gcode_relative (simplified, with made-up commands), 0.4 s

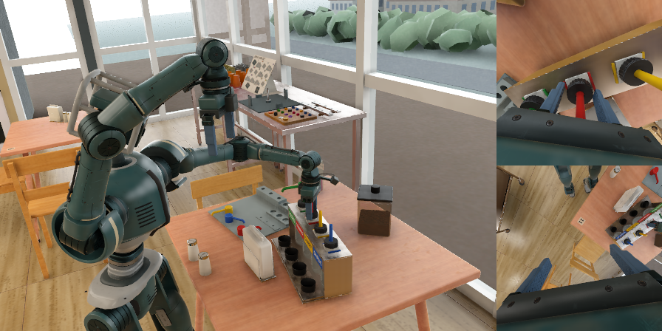R 406 -94 1466, 0 0 -100, 0 100 0, 110. L 524 401 1008, 0 0 -100, -10 -100 0, 54. Base. Camera 788 -996 1804, -31 87 -38, 95 30 -8

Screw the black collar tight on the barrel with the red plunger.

T2 G91 G1 X-0.4 Y-0.3 Z-0.2 A0.0 B0.0 C4.9 S54.6
